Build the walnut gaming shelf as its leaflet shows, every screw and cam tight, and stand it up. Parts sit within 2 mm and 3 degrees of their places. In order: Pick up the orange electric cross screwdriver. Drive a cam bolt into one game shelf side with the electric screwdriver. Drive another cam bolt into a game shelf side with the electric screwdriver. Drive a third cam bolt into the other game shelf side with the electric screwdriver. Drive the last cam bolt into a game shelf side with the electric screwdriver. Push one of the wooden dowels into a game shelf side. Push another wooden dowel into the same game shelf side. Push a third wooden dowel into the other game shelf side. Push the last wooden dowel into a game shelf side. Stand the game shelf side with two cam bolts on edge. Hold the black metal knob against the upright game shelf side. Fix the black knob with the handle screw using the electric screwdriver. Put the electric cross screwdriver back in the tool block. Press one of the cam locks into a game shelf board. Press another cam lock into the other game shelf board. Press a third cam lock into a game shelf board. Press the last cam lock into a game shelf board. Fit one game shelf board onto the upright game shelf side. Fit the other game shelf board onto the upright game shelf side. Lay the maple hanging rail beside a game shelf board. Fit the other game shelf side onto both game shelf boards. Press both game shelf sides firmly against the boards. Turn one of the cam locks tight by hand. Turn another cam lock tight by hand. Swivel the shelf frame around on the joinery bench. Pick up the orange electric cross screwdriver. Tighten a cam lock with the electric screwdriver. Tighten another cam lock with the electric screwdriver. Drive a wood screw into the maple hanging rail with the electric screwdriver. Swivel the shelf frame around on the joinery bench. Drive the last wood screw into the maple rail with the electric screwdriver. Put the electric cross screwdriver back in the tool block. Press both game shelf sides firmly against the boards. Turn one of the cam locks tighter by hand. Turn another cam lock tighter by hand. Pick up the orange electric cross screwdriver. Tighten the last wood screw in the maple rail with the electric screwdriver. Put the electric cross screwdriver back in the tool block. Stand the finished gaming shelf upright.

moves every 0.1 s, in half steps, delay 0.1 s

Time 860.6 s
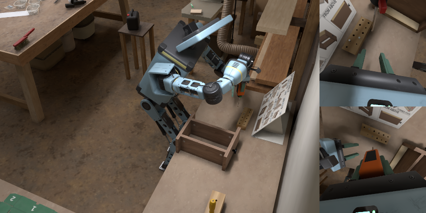C542 R616816634500600500509500400042e559774580 L612849656486579440402499522040e602855742

R586516511 L520544577
R554510507 L513532548
R524502502 L505516522
R506500500 L500506506
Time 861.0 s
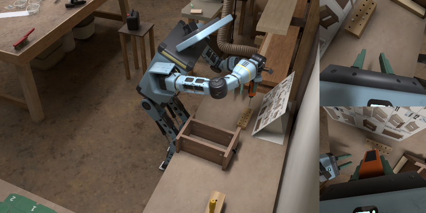C542 R632819635500600500509500400042e568776593 L617857671486579440402499522040e596858760

hold
hold
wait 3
R498496501
hold
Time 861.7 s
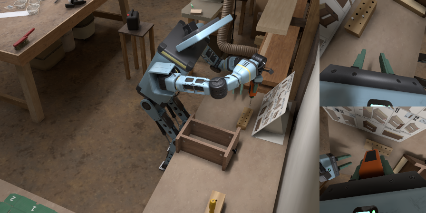C542 R632819635501600500509500400042e568777593 L616858671486579440403499522040e596858761

hold
hold
R502508500500502500500
R504520499
R507532498
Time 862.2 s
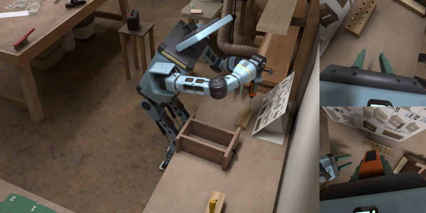C542 R632822635501600500509500400042e569778593 L616858671486579440403499522040e596858761

R509536498
R506532500
R504520501
R500508500
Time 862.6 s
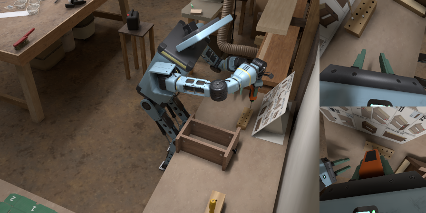C542 R634828635501600500509500400042e569781594 L617858671486579440403499522040e596858761

hold
R500500500
R500502500
R500506500
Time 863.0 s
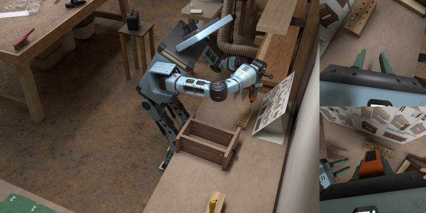C542 R634829635501600500509500400042e569782594 L616858671486579440403499522040e596858761

R500508500
R500506500
R500504500
R500504500
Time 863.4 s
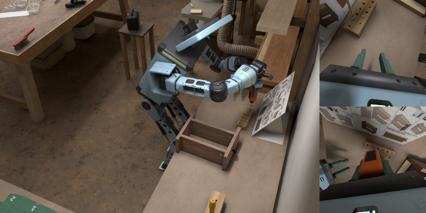C542 R634830635501600500509500400042e569783593 L616858671486579440403499522040e596858761

hold
hold
hold
hold
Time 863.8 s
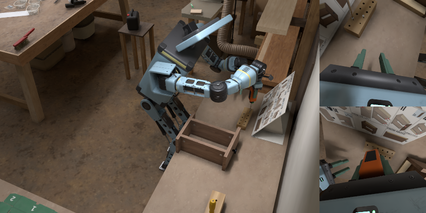C542 R634831635501600500509500400042e569783593 L616858671486579440403499522040e596858761

hold
R500496500
R500488500
R500478500
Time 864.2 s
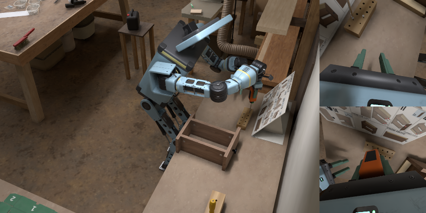C542 R634831635501600500509500400042e569783593 L616858671486579440403499522040e596858761

R500470500
R498470500e498476501
R500470500
R500462500
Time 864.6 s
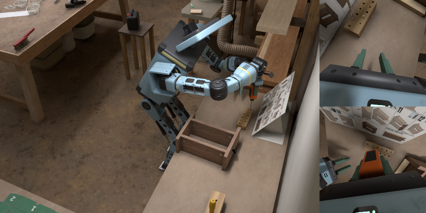C542 R634825635501600500509500400042e569780594 L616858671486579440403499522040e596858761

R500456502
R498454500
R498456500
R500470500
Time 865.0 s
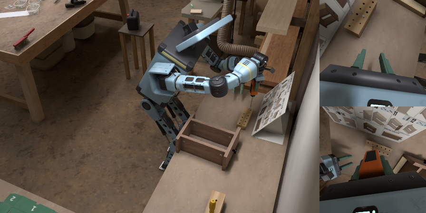C542 R634815635501600500508500400042e569774595 L616858671486579440403499522040e596858761

hold
hold
hold
hold
L497498497498512491500
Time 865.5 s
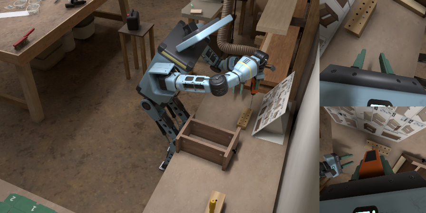C542 R634813635501600500508500400042e569774596 L616858671486579440403499522040e596858761

L494496492496528483500
L491494485495542472500
L490492483495554464500
L490490483493560461500
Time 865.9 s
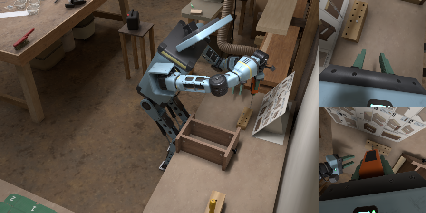C542 R634814635501600500509500400042e569774596 L615857669484579441412516545040e598856760

L490490483493560461500
L490492483491560461500
R500498500502500500500 L489490485491560461500
L489490485491560461500
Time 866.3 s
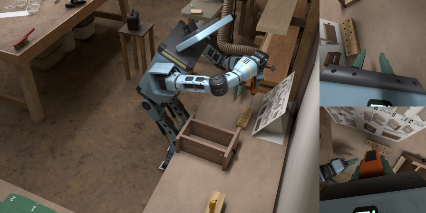C542 R634814635501600500509500400042e569774596 L613855665482581444449541576040e604852759

L489490485491560461500
L489488485491560463500
L491488485491560463500
L491488485491560463500
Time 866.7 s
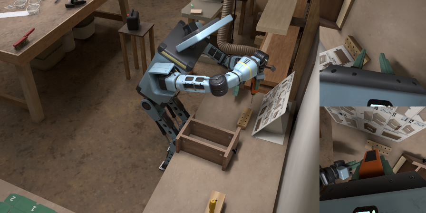C542 R634814635501600501508500400042e569774596 L610852662481583447501554584040e609848756

L491488487491562463500
L491488487488562464500
L491486487488560464500
L491486487488560464500
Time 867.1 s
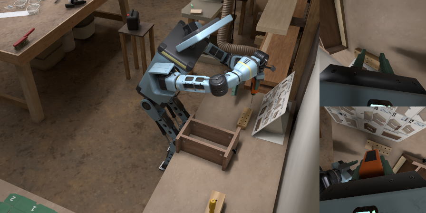C542 R634814635501600501508500400042e569774596 L608850659480584449553553566040e614843754

L489486485489562462500
L491488487489562462500
L491486487488560464500
L490486489488562464500
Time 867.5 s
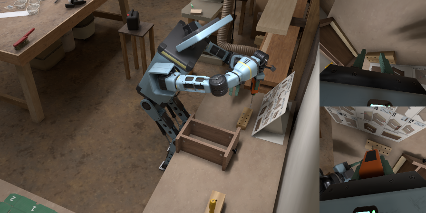C542 R634814635501600501508500400042e569774596 L606847656481585450589536528040e617838751

L488488489488562464500
L491488487488562464500
L490488489490562465500
L490488489490560465500
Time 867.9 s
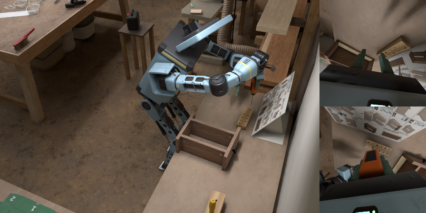C542 R634814635501600501508500400042e569774596 L604844653481586452597507475040e621833748

L488490489488562466500
L488490489488562466500
L488490489488562464500
L490490489488562464500
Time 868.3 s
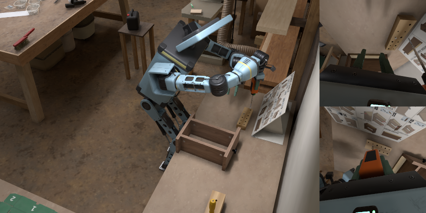C542 R634814635501600501508500400042e569774596 L602842651481586453577483439040e623830746

L490490489490562465500
L490490489490562465500
L490492489490562467500
L492492490488562466500
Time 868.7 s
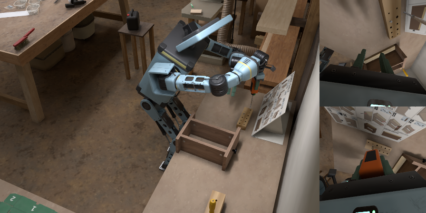C542 R634814635501600501508500400042e569774596 L599840648483587454527459413040e625824742

L492492490488562464500
L493490488490562465500
L493490488490562465500
L495488488490562465500
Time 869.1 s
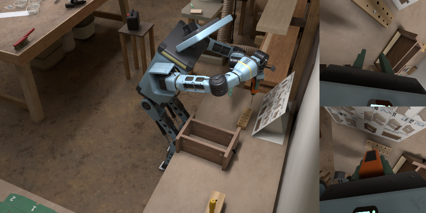C542 R634814635501600501508500400042e569774596 L598838646484588454480452415040e627821740

L495488488490564465500
L495488488490564467500
L497486489488562466500
L499486489488562464500
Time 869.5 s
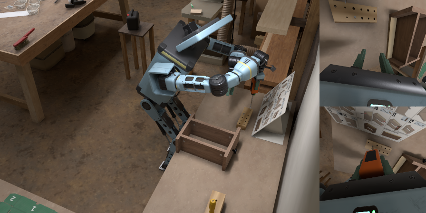C542 R634814635501600501508500400042e569774596 L597835644485588454432458440040e628816737

L499484487488562464500
L499482487490562465500
L499482487490560465500
L499482485490560465500
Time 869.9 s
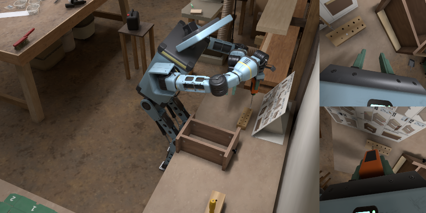C542 R634814635501600501508500400042e569774596 L597831640488587453403480489040e629810734

L501482488489554468500
L500486492492540475500
L501492496496526484500
L500496498498514493500
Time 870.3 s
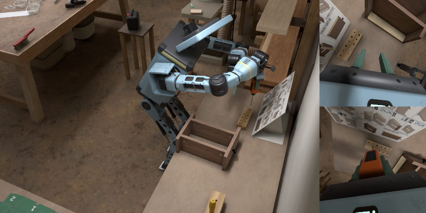C542 R634814635501600501508500400042e569774596 L597829638489587451402498519040e630807733

hold
L500500500
hold
B500500499
B500497489
B500492473
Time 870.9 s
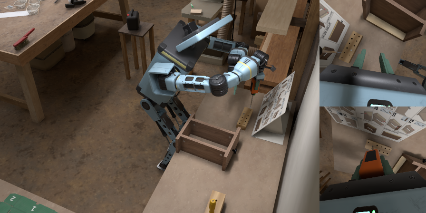C542 R634814634501600500508500400042e568774595 L597828638489586451403500523040e630807731

B501487456
B501484445
B501483442
B501484446
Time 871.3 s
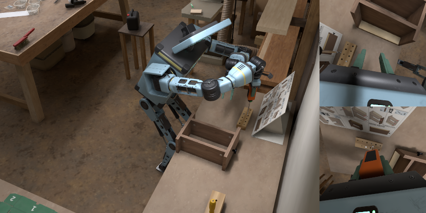C542 R624814615501600500496500400042e555774585 L587828623483586453406500534040e631807713

B501488458
B500493475
R501498504
hold
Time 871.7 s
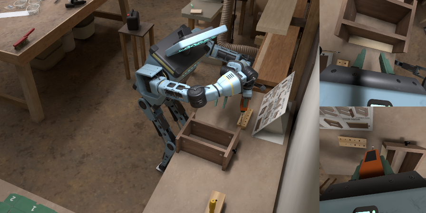C542 R609814595501600501483501401042e537774574 L574828608477587456411500546040e630807692

hold
hold
hold
hold
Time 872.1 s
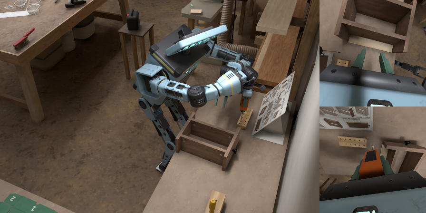C542 R610814597501600500484500401042e538774575 L575828609477586455411500546040e630807693

hold
R502490499492500490500
R505482495483500479500
R506470491473502467500
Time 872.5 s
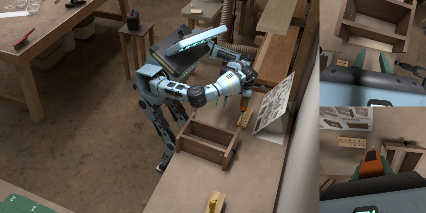C542 R610813596504600498484499401042e537773574 L575828609477586455411500546040e630807692

R511460490466502456500
R511454490461500451500
R510452492461500451500e470464486
R510454492462502455500
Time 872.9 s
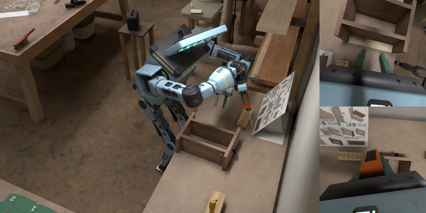C542 R613804594537588470479477405042e528766568 L575828609477586455411500546040e630807692

R508458494467502459500
R505468495477500469500
R503480497484500482500
R502490499492500492500
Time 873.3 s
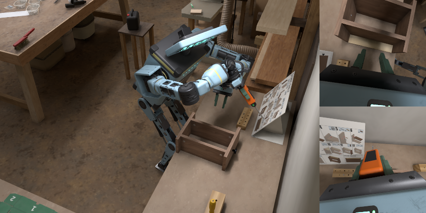C542 R614797593557568454471464411042e526763567 L575828609477586455411500546040e630807692

hold
hold
hold
B497499498
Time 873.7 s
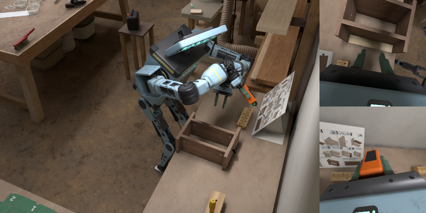C542 R614796593559565452470462413042e525762567 L575828609477586455411500546040e630807692

B488495491
B476491482
R489492501499500498500 B463486474
R489492503 B453482467
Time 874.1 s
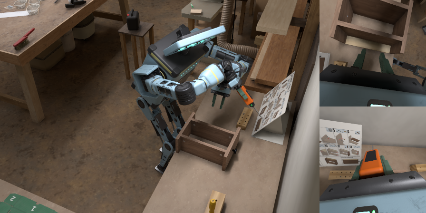C542 R608797591557565450468462413042e517763569 L569829608475586456412499548040e625807691

B446480461
B443480459
B443480459
B446481461
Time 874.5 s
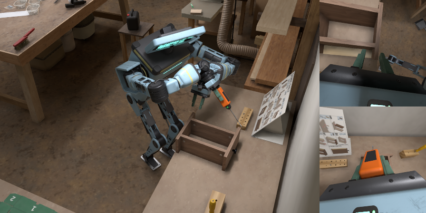C542 R572796589552564444458462418042e481762576 L535828610471587459418500558040e602807685

B452483465
B462486471
B473489479
B485494489
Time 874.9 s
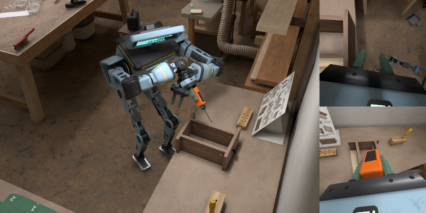C542 R539795590546564438449462423042e448762587 L505828616467587462425500566040e580807683

hold
hold
hold
hold
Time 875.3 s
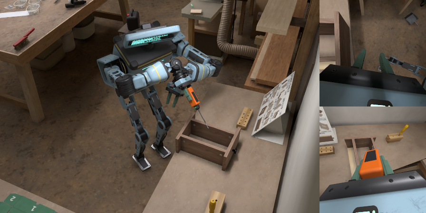C542 R535796590544564438448462424042e442762589 L501828616466586463426500568040e576807682

hold
hold
hold
hold
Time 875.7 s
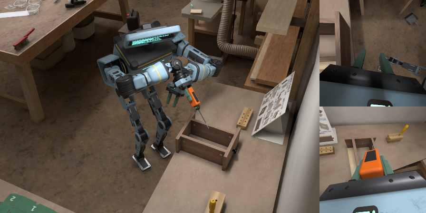C542 R534796591544564437448462424042e442762589 L501828617466586463426500568040e576807682

hold
R494490482503506486500
R488484458507512473500
R476480430511516457500
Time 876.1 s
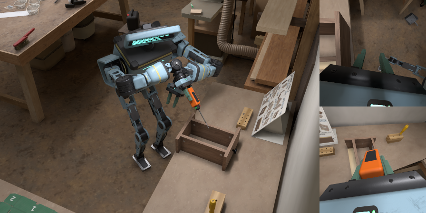C542 R534795589546563437445464424042e441763589 L501828617466586463426500568040e576807682

R466480413511520447500
R449500413505520448500
R436528426492514457500
R433556456478508472500
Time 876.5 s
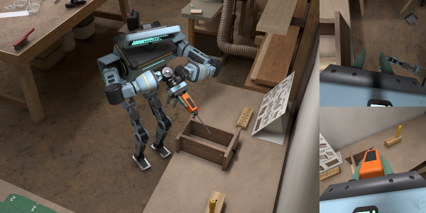C542 R526793572557549434428492432042e424772581 L501828616466586463426500568040e576807682

R434576486465504483500
R441584514455500489500
R446580536453500490500e478564497
R448568553454500485500e500560502
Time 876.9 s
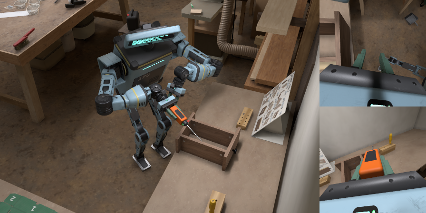C542 R510811569561519423425486436042e408791578 L501828617466586463426500568040e576807682

R451556564456500479500e512564503
R450550578459498473500
R449548588466494469500
R452548593475490469500e504604524
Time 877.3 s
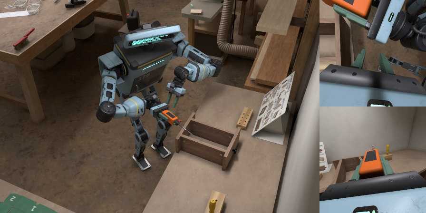C542 R500823582563489423423479440042e410803579 L501828617466586463426500568040e576807682

R456552594481488470500e480622538
R460558593489484477500e456624551
R465566592498482485500e443614562
R472576588505480495500e448592559
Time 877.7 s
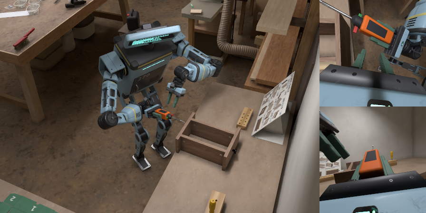C542 R490835604565465433426487434042e406827587 L501828616466586463426500568040e576807682

R481584584510476502500
R486592581516476510500e473548541
R488596580522476518500e471542542
R487598575525478523500e477532533
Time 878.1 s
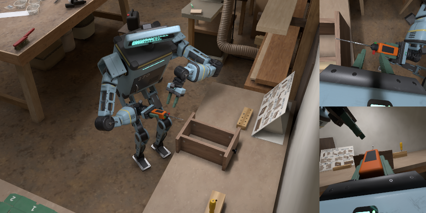C542 R485853623576472442438493422042e397843598 L501828617466586463426500568040e576807682

R489594569525480525500e490522524
R491572551520484519500e496514516
R494548533513490514500
R498524516506494508500
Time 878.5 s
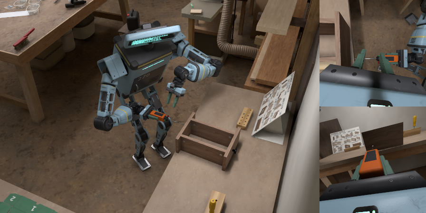C542 R482872638587495451451499413042e394849604 L501828617466586463426500568040e576807682

R501506504
hold
hold
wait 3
R502498499
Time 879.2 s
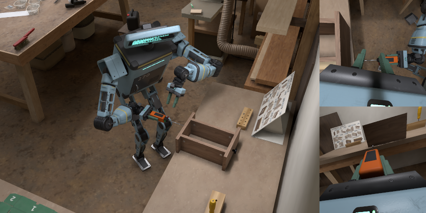C542 R482876640588500453453500412042e394849605 L501828617466586463426500568040e576807682

hold
hold
hold
L505502497505486505504
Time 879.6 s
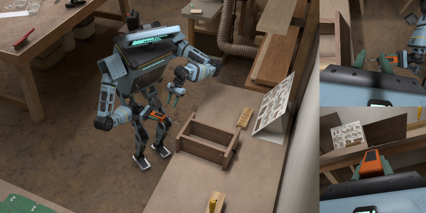C542 R482876640588500453453499412042e394849605 L501828617466586463426500568040e576807682

L511506497512472511500
L518508494518456519500
L523510491521444524500
L523510489523438524500
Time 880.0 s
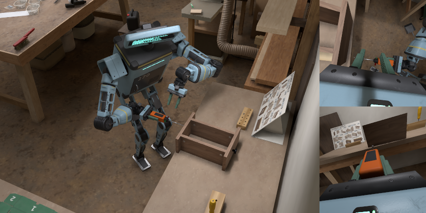C542 R482876640588500453453499412042e394849605 L504830615466587463410482540044e577810684

L523510491525438525500
L525510492524438527500
L527510492522438526500
L525510492523438524500
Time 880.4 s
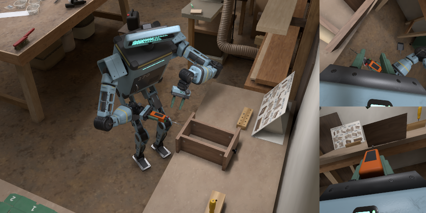C542 R482876640588500453453500412042e394849605 L509832613467587464407463497044e577812685

L525510492523438524500
L525508492523436524500
L526508494524436527500
L526508494522438526500
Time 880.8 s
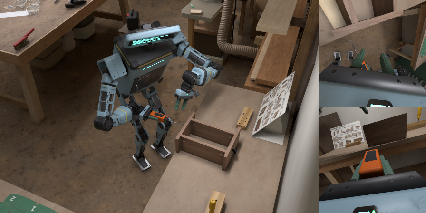C542 R482876640588500453453499412042e394849605 L514834612468587464429452449044e577815687

L526508494522438526500
L526506494522436526500
L528506497523438524500
L528506497523438524500
